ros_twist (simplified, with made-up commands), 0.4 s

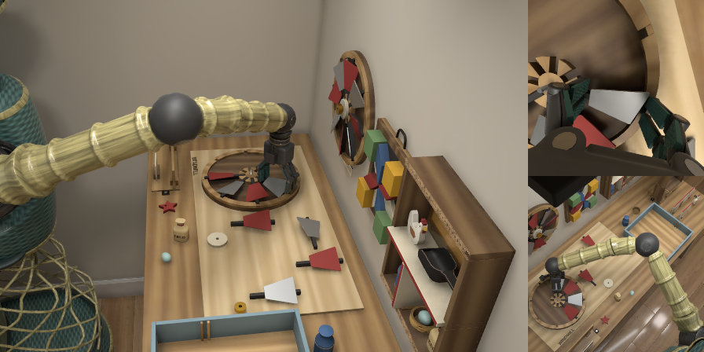R 855 -151 49, 0 0 -100, 57 -82 0, 91. Camera 303 -1478 1065, 29 77 -57, 94 -33 4

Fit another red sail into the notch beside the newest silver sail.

twist: {linear: {x: -0.001, y: -0.001, z: 0.022}, angular: {x: 0.00, y: -0.02, z: 0.01}}
gripper: {position: 0.091}
